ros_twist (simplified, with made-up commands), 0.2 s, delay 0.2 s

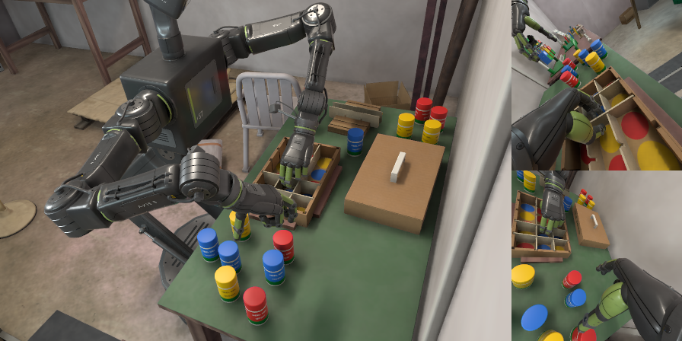R 451 -361 182, 0 0 -100, 65 76 0, 96, tips 15 -12 123, 24 105 124, 6 106 125, -10 40 67, -22 39 60. L 385 -69 37, -3 -10 -99, -1 99 -10, 13, tips 15 -33 124, 24 -61 125, 6 -61 125, -10 -41 61, -22 -40 55. Base. Camera 750 -857 821, -39 65 -65, 89 44 -10

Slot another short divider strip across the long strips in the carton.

right_twist: {linear: {x: 0.000, y: 0.000, z: 0.000}, angular: {x: 0.00, y: 0.00, z: 0.00}}
right_gripper: {position: 0.096}
right_thumb: {thumb_x: 0.000, thumb_y: 0.000, thumb_z: 0.000}
right_index: {index_x: 0.000, index_y: 0.000, index_z: 0.000}
right_middle: {middle_x: 0.000, middle_y: 0.000, middle_z: 0.000}
right_ring: {ring_x: 0.000, ring_y: 0.000, ring_z: 0.000}
right_little: {little_x: 0.000, little_y: 0.000, little_z: 0.000}
left_twist: {linear: {x: 0.010, y: 0.048, z: 0.082}, angular: {x: 0.00, y: 0.00, z: -0.02}}
left_gripper: {position: 0.013}
left_thumb: {thumb_x: 0.000, thumb_y: 0.000, thumb_z: 0.000}
left_index: {index_x: 0.000, index_y: 0.000, index_z: 0.000}
left_middle: {middle_x: 0.000, middle_y: 0.000, middle_z: 0.000}
left_ring: {ring_x: 0.000, ring_y: 0.001, ring_z: 0.006}
left_little: {little_x: 0.000, little_y: 0.001, little_z: 0.006}
cmd_vel: {linear: {x: 0.000, y: 0.000}, angular: {z: 0.00}}
